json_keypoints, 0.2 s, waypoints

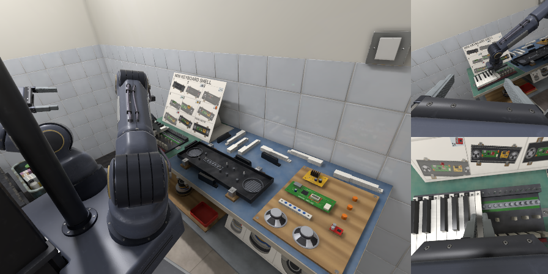R 520 254 45, 44 -10 -89, -25 -97 -1, 12. L 216 487 296, 87 -44 -22, -49 -78 -38, 110. Base. Camera -137 -533 546, 70 51 -51, 54 -84 -10
{"right": {"points": [467.2, 266.9, 151.8, 524.0, 269.9, 44.9, 515.9, 238.9, 44.6]}, "left": {"points": [111.9, 539.7, 322.3, 184.4, 435.6, 271.9, 248.4, 537.6, 320.9]}, "base": [0.0, 0.0, 0.000]}

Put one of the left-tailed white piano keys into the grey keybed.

{"right": {"points": [467.2, 266.7, 152.2, 526.0, 277.0, 45.5, 514.1, 231.5, 44.9]}, "left": {"points": [112.0, 539.7, 322.2, 184.5, 435.7, 271.8, 248.4, 537.7, 320.9]}}
